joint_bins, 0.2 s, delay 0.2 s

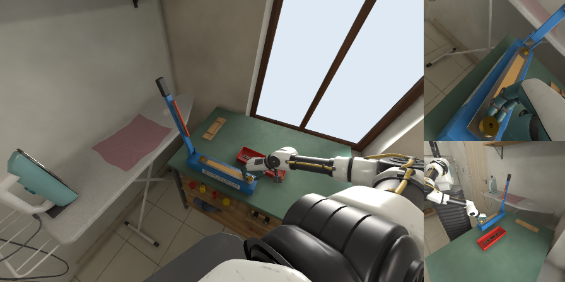R joints -36 72 106 89 -27 -40, 302 -433 97, 0 0 -100, 80 60 0, 30, tips 15 24 124, 24 69 125, 6 69 126, -10 40 66, -22 39 59. Torso joints 449. Base. Head -33 46. Camera 57 -50 793, 58 -37 -72, -54 -84 0

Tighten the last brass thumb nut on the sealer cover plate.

168 102 106 119 53 72 80 128 128 128 128 128 128 128 128 128 128 128 128 128 128 128 128 128 128 128 128 128
